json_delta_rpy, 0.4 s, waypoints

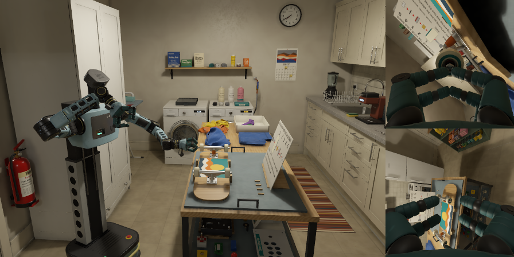R 539 -228 392, 79 0 -61, -57 -36 -74, 30, tips 19 -23 109, 19 23 109, -19 23 109, -19 -23 109. L 617 353 119, 92 39 0, -26 60 -75, 3, tips 19 10 109, 19 -10 109, -19 -6 107, -19 6 107. Base. Camera 1449 -1281 738, -46 85 -26, 88 47 -1

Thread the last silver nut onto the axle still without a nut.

{"right": {"position": {"x": 0.6, "y": 0.0, "z": -0.3}, "rotation": {"roll": 0.1, "pitch": 0.0, "yaw": 0.0}, "thumb": {"thumb_x": 0.0, "thumb_y": 0.1, "thumb_z": -0.4}, "index": {"index_x": 0.0, "index_y": -0.1, "index_z": 0.1}, "middle": {"middle_x": 0.0, "middle_y": 0.3, "middle_z": 0.7}, "ring": {"ring_x": 0.0, "ring_y": -0.3, "ring_z": 0.1}}, "left": {"position": {"x": 3.9, "y": 0.7, "z": 0.6}, "rotation": {"roll": 3.1, "pitch": 1.3, "yaw": 0.1}, "grip": 0.00, "thumb": {"thumb_x": 0.0, "thumb_y": -6.1, "thumb_z": -4.3}, "index": {"index_x": 0.0, "index_y": 9.8, "index_z": -6.7}, "middle": {"middle_x": 0.0, "middle_y": 6.0, "middle_z": -4.4}, "ring": {"ring_x": 0.0, "ring_y": -6.5, "ring_z": -4.5}}, "base": {"forward": -0.1, "left": 0.0, "turn_left": 0.0}}
